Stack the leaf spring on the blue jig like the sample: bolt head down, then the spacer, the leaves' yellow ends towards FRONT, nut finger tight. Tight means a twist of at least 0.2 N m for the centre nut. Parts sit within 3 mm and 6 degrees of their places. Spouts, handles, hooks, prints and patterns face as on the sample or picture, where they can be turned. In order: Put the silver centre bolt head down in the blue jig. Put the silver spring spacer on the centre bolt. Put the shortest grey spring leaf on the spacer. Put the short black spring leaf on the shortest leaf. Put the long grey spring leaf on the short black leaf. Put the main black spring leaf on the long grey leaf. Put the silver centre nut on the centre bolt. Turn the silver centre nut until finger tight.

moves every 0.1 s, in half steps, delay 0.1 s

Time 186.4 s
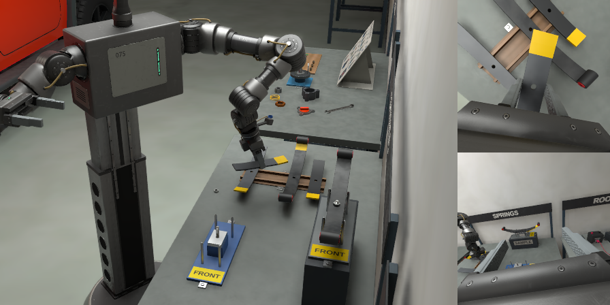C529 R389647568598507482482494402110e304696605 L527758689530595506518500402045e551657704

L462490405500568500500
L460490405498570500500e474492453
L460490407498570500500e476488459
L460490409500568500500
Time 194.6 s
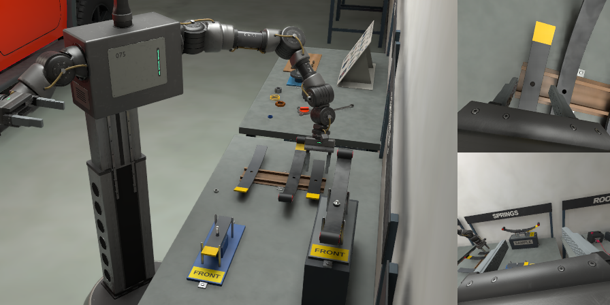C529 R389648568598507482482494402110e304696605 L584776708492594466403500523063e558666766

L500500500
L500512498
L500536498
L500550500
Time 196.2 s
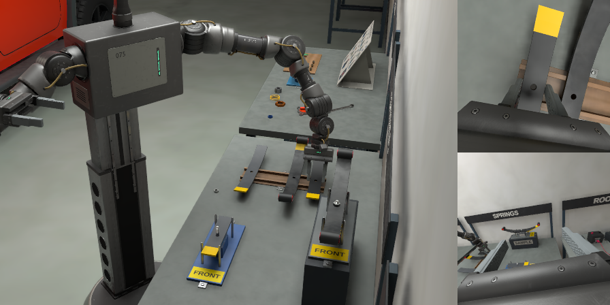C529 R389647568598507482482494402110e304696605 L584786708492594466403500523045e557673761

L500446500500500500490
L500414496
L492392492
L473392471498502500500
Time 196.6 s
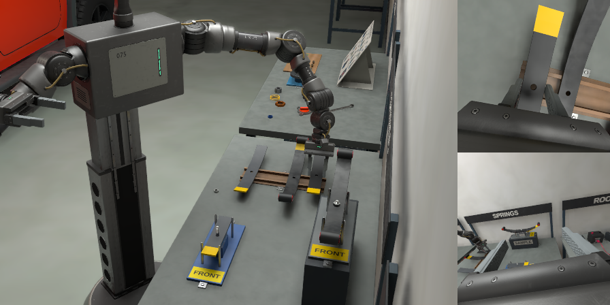C529 R390647568598507482482494402110e304696605 L584775708492594467403500523045e558664767

L452408448
L433440425
L423464413
L418480411
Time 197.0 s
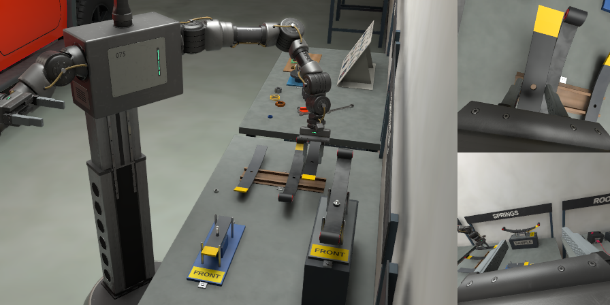C529 R389647568598507482482494402110e304696605 L574760698492594467403500524045e558659767

L418484411
L416486411e511500430
L414488411498504500500e509498424
L416488411e507498414
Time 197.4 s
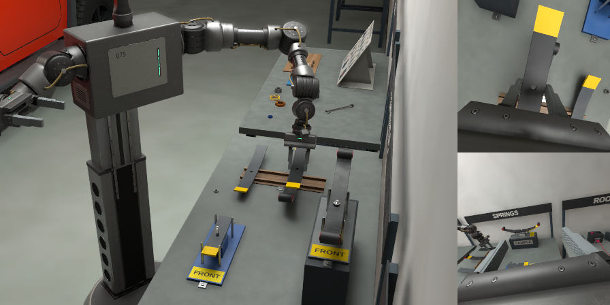C529 R389647568598507482482494402110e304696605 L557758680492594467403500524045e560660753

L419486413e501506412
L419486413e496508408
L417486413e492502404
L417490415500502502500
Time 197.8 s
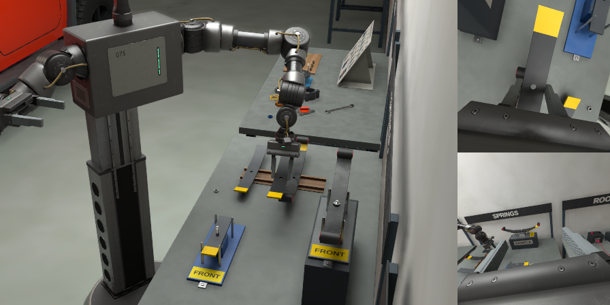C529 R389648568598507482482494402110e304697605 L541757662492594467403500525045e560661735

L416484411
L419486413
L418488411498502500500
L418486411
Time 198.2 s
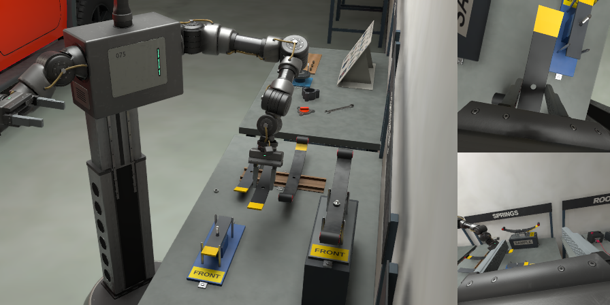C529 R389648568598507482482494402110e304696605 L524755644491594467403499525045e554662714

L419486413
L417486413e446494396
L417488413
L419488413
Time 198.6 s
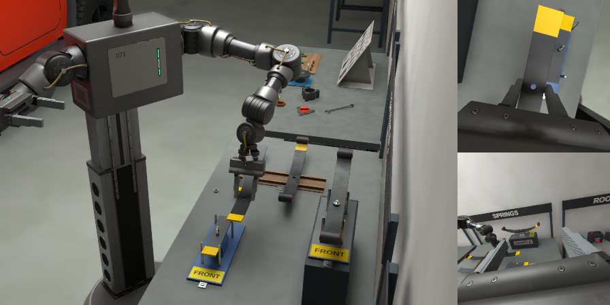C529 R389647568598507482482494402110e304696605 L507754626491594467403499526045e544662693

L419494415498502500500
L431510427
L446526444
L471538471
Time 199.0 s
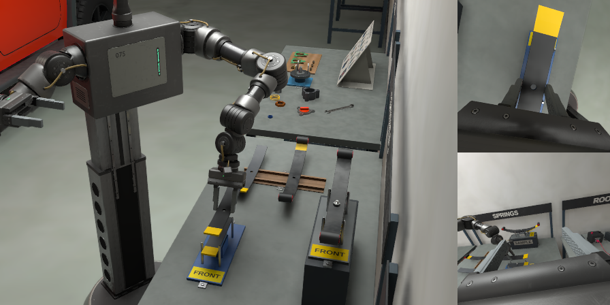C529 R389648567598507482482494402110e304696605 L492755610490594467404500527045e530666678

L490538490
L502524502
hold
hold
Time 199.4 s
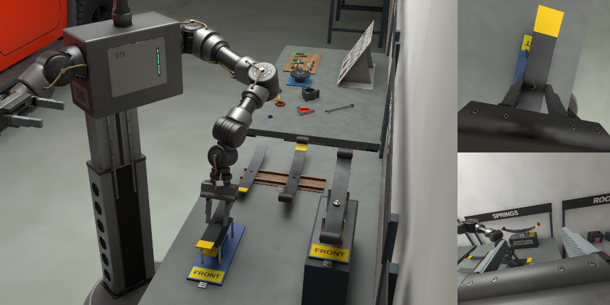C529 R389648568598507482482494402110e304696605 L489762607490594466404500527045e528670676

hold
L500496502
hold
L502500502
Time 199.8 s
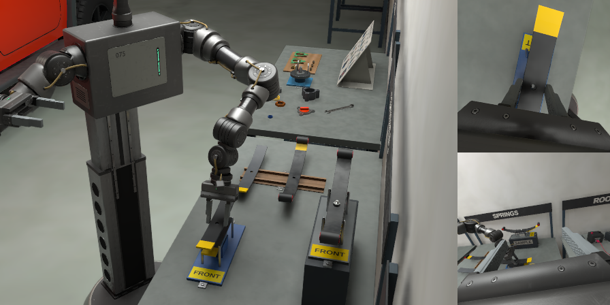C529 R389648568598507482482494402110e304696605 L489762607490594466404500527045e528670676

L502504502500500500500
L502506502
L500506502
L498504502
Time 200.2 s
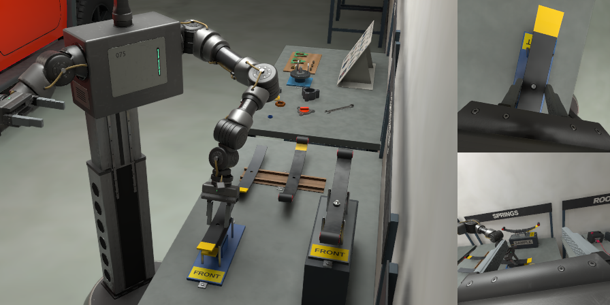C529 R389648568598507482482494402110e304696605 L490764607490594467404500527045e527671676

L498502502
hold
hold
hold
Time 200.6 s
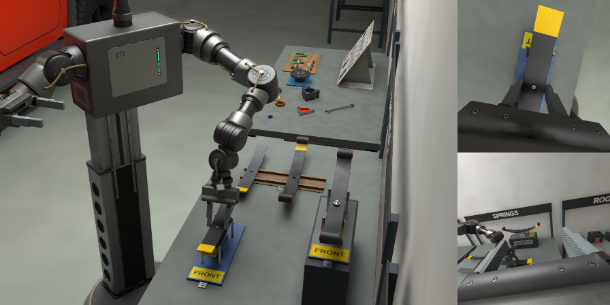C529 R389648568598507482482494402110e304696605 L490765607490594467404500527045e527672676

hold
hold
hold
L498494502
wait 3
L500506502
L500518502
L500526502
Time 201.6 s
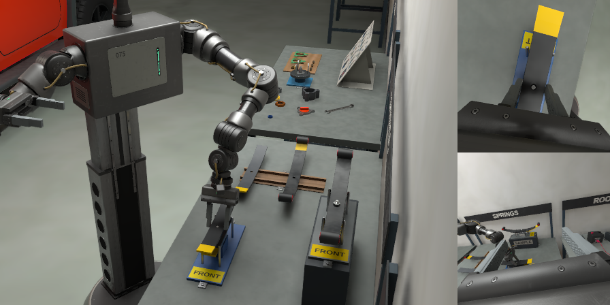C529 R389648568598507482482494402110e304696605 L490767607490594467404500527045e527673676

L500524500
L500520502
L500514502
L500506502
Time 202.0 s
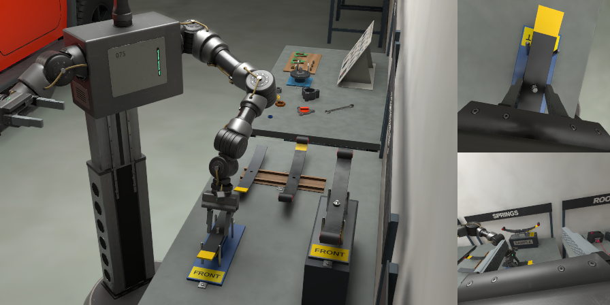C529 R389648568598507482482494402110e304696605 L490772607490594467404500527045e525677676

hold
hold
L500502502500500498518
hold
hold
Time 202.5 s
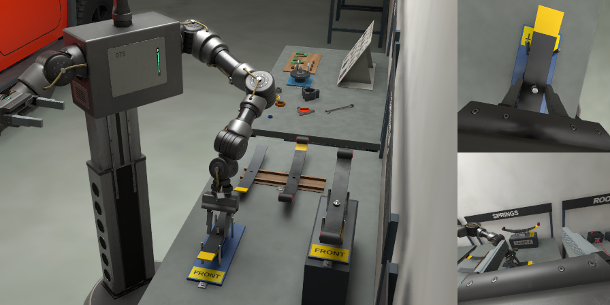C529 R389647568598507482482494402110e304696605 L490773607491594467404500527047e525677676

L500502502500500500500
L500500500
hold
L500486500
